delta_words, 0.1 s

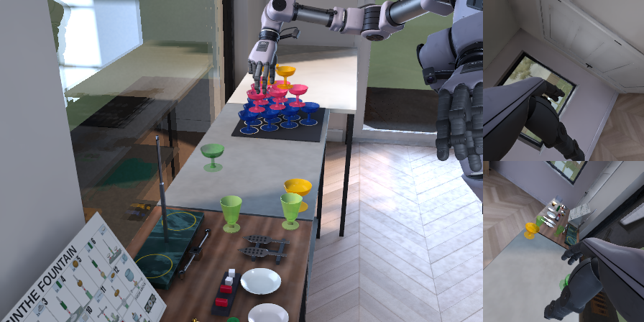R 75 501 1583, 0 100 0, -37 0 -93, 88, tips 15 -5 124, 25 98 125, 5 99 125, -11 40 66, -27 38 60. L 282 286 593, -2 81 -58, 59 48 65, 96, tips 15 12 123, 26 -105 124, 5 -106 125, -16 -106 122, -40 -102 103. Base. Camera 762, -1 44 90, 100 1 0

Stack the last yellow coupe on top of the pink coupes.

R right 2 down 3 near 6 cw 1 close 1t500500500i500500500m500500500r500500499l500499500 L right 0 B500500500
